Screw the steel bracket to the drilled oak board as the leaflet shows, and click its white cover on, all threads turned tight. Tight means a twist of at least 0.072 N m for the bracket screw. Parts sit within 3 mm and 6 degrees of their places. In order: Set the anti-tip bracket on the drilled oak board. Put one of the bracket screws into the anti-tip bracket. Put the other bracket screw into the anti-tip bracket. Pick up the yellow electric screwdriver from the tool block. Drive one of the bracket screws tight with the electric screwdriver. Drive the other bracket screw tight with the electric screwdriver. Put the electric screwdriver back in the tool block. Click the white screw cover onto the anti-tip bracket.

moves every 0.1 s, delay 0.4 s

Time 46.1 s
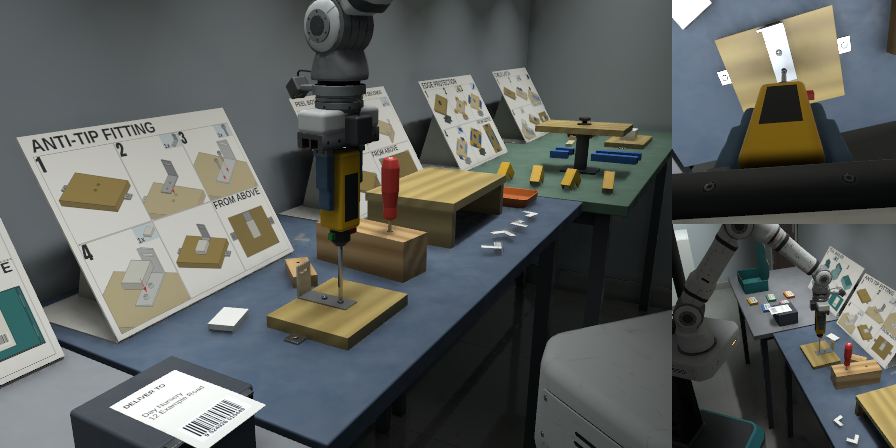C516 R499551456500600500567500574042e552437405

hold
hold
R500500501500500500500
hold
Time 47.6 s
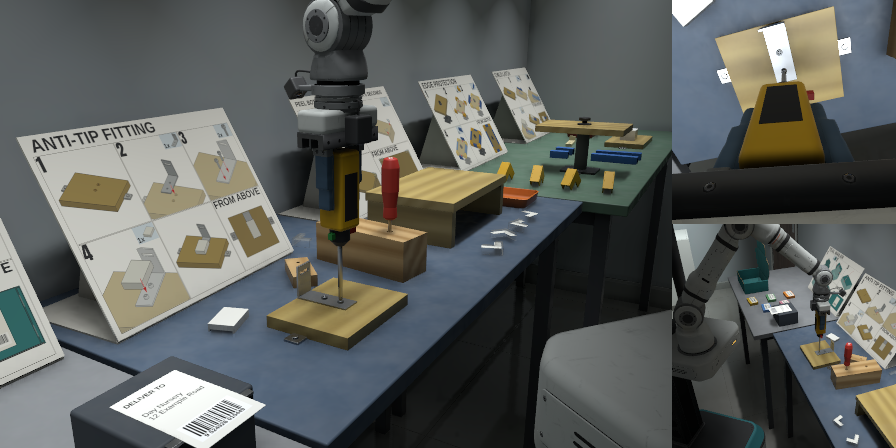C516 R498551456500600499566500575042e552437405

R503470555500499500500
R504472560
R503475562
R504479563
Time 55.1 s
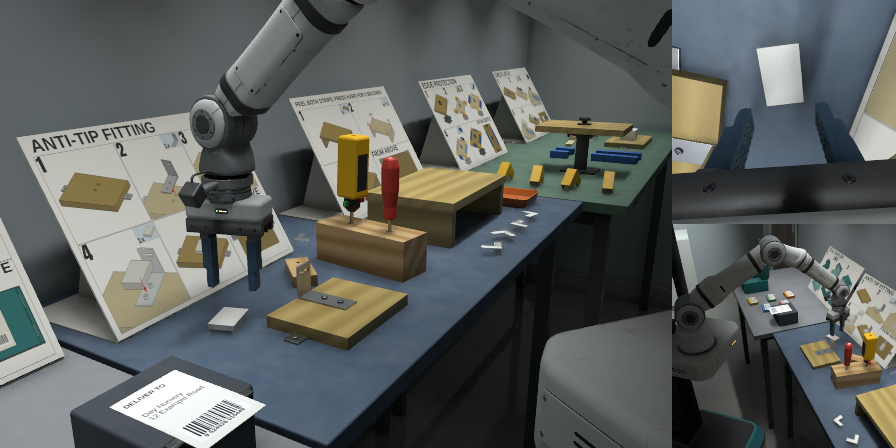C516 R460580457500600500403500525052e522468413

R500513498
R500507500
hold
R500500500
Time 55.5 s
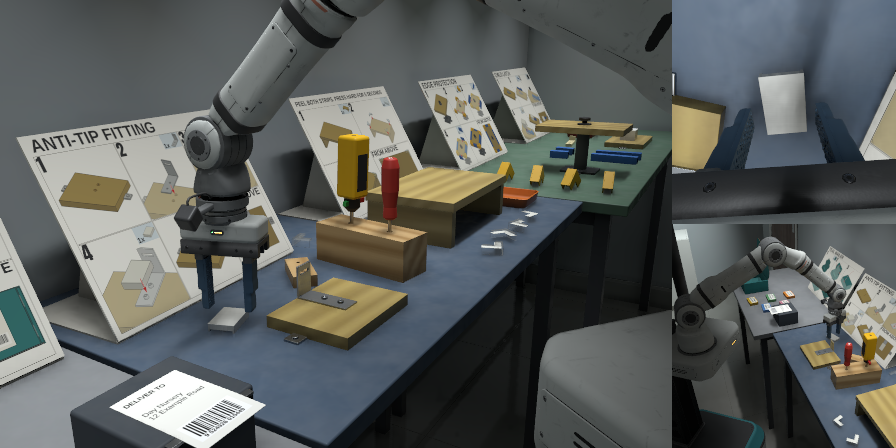C516 R459588451500600500402500522052e519472412

R500500500500499500460
R500499500500499500460
R500499500500500500460
hold
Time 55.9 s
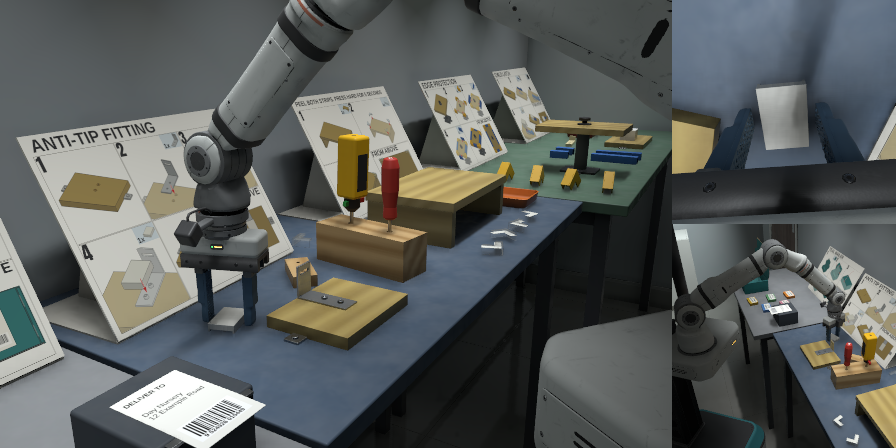C516 R459591451500600500402500522052e519473412

R500500499500500500460
R500500500500500500490
R500500500500500500490
R500500500500500500490
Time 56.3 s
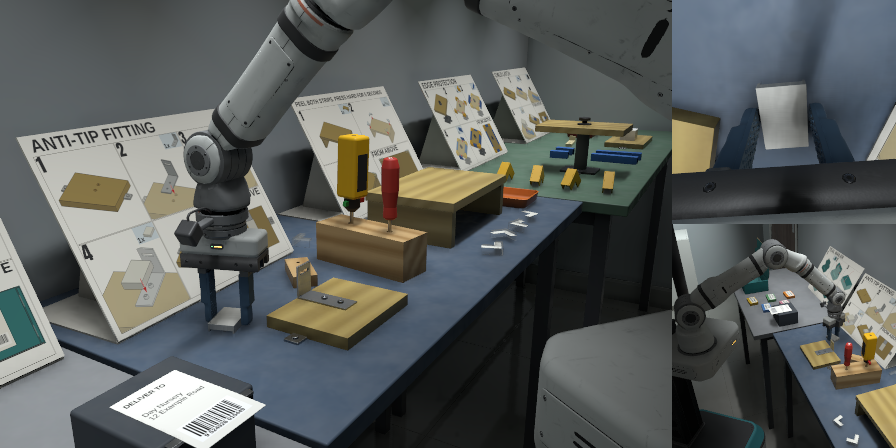C516 R459591451500600500402500521038e519473412

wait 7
R500501500
hold
hold
R502492500500506500500
R504483500500512500500
R509476499500521500500
R516477498500527500500
R521480498500531500500
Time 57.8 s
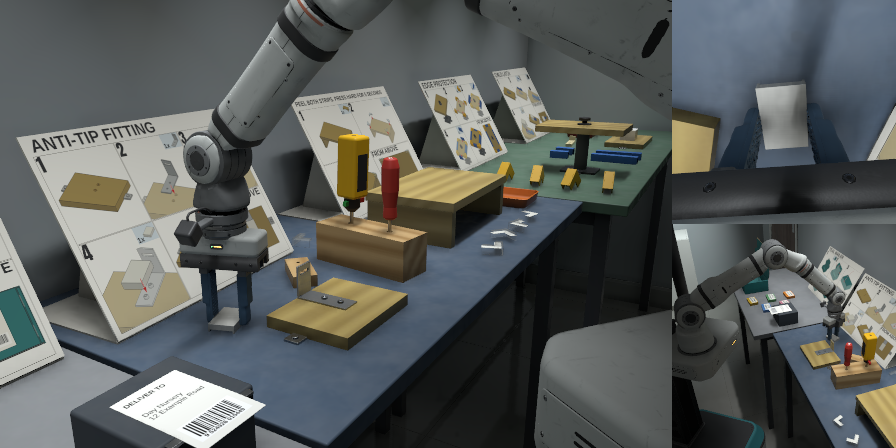C516 R459591451500600500402500522037e519473412

R525483498500532500500
R526485498499532500500
R527487497499532500500
R527488498500532500500
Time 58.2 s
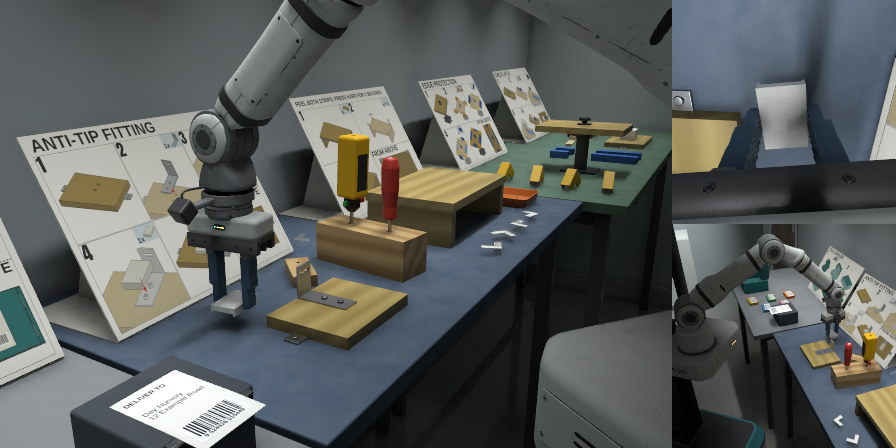C516 R464582451500600500414500551037e524464411

R528489498500532499500
R528489499500532499500
R529491500500532500500
R528493504500532500500
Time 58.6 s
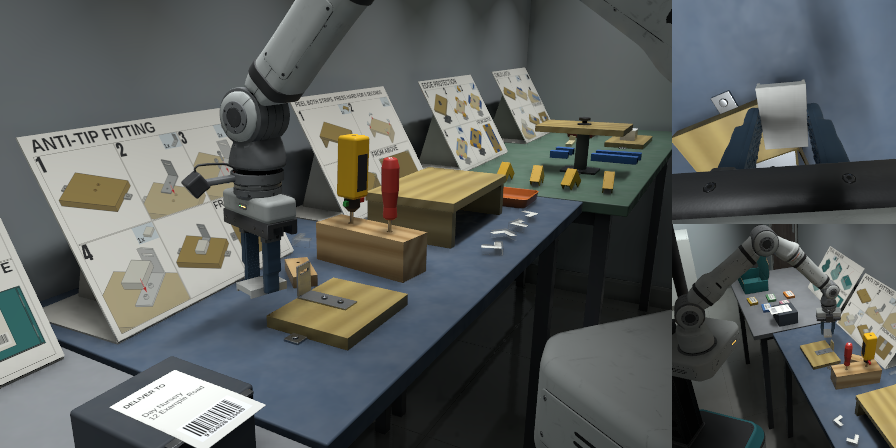C516 R474576449500600500445500584037e531455409

R527497508499531500500
R523504513499531500500
R519510517500531500500
R514514517500528499500
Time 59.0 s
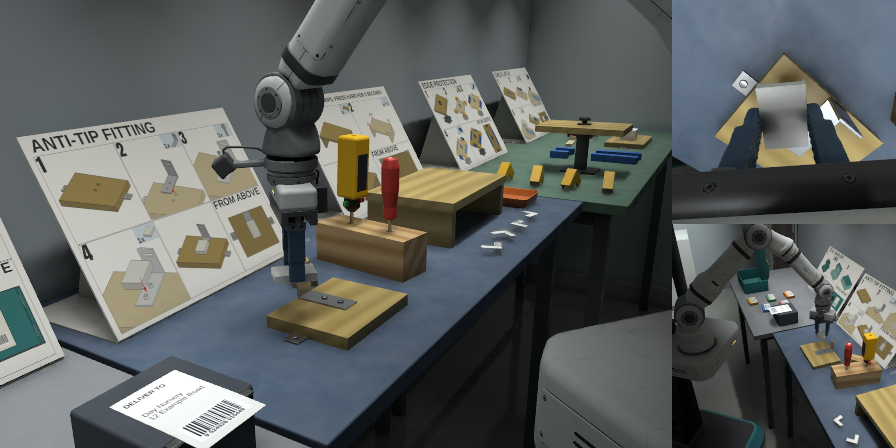C516 R486572449500600500487500599037e538448409

R509515514500524499500
R504515509500518500500
R502513504501512500500
R501508501501506500500
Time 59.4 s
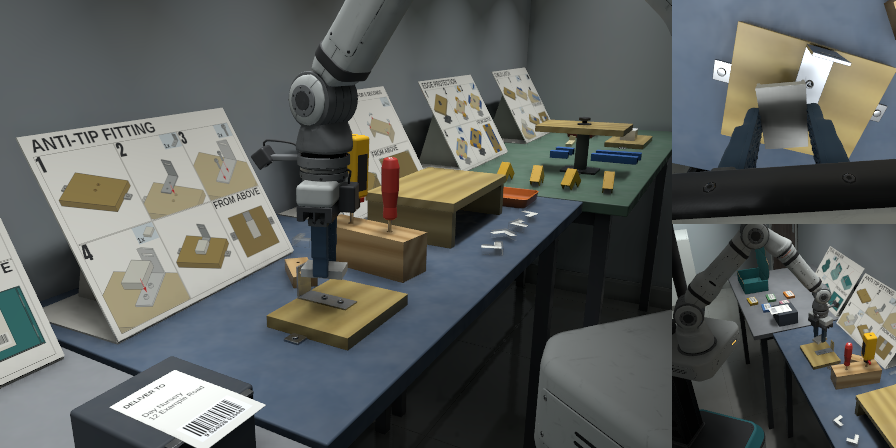C516 R495575455500600500531500595037e541448413

hold
hold
hold
R501505499500501500500
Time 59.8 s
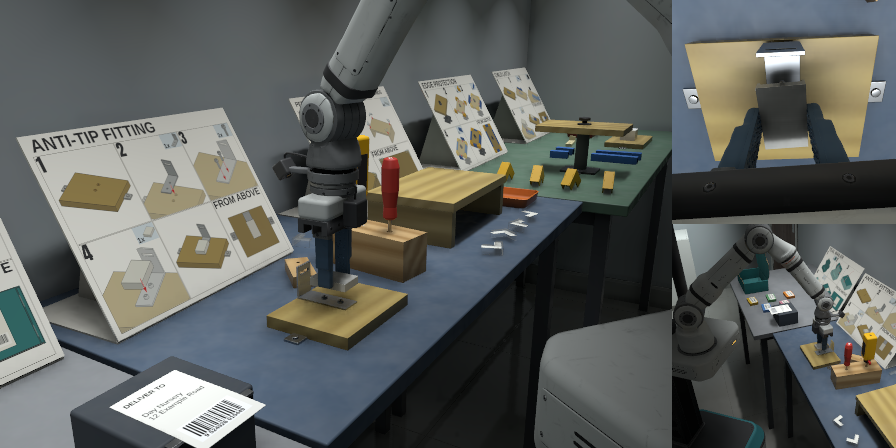C516 R497580458500600500552500586037e540452416

R502511498
R501513498
R500510499
R500507500
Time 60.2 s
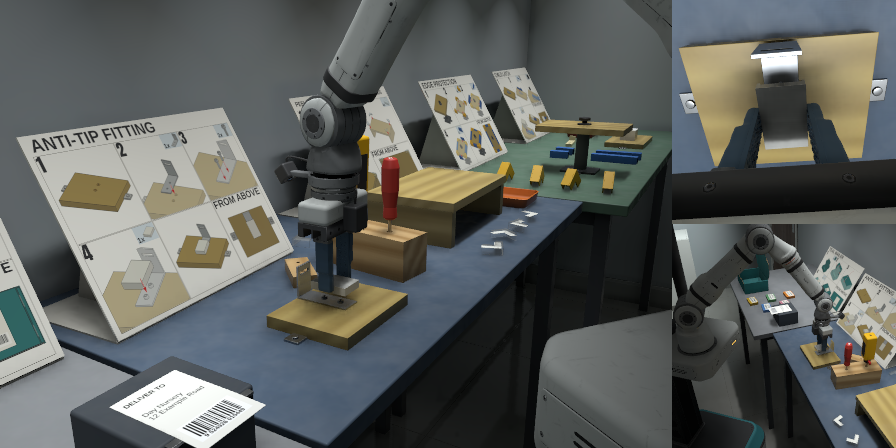C516 R497581458500600500553500585037e540452416

R500505500
R500504500
R500505500
R500507500
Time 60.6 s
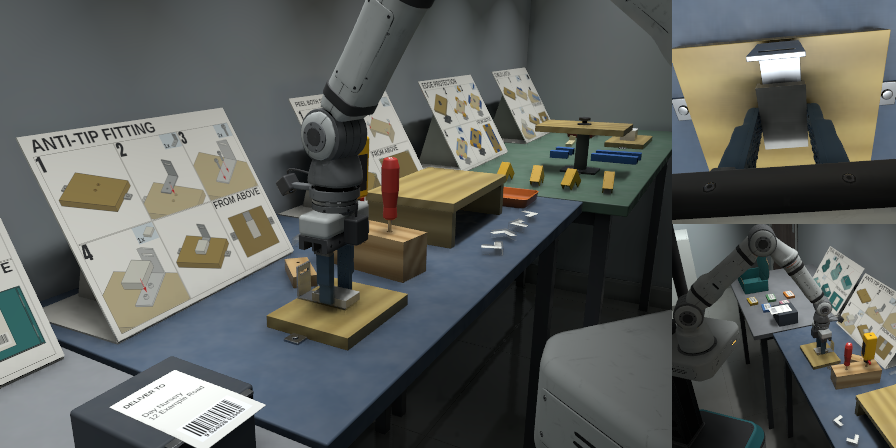C516 R497586457500600500553499585037e538454417

R500508500
hold
hold
R500505500
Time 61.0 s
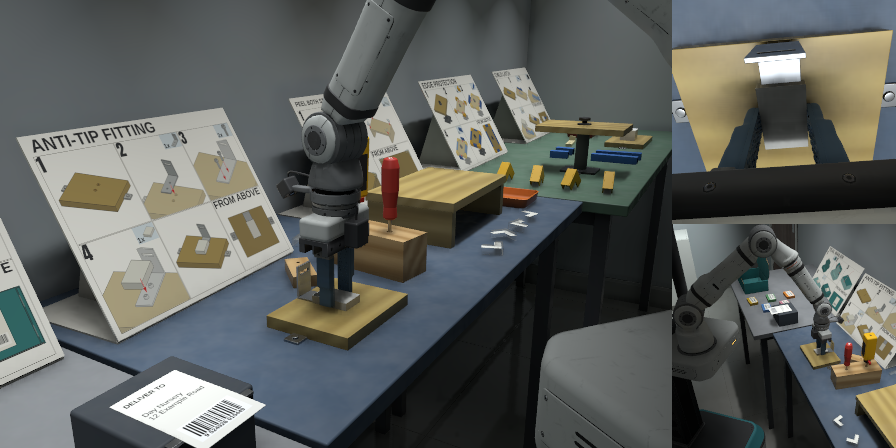C516 R497586457500600501553500585037e538455418

R500503500
R500500500
R500498500
R500497500
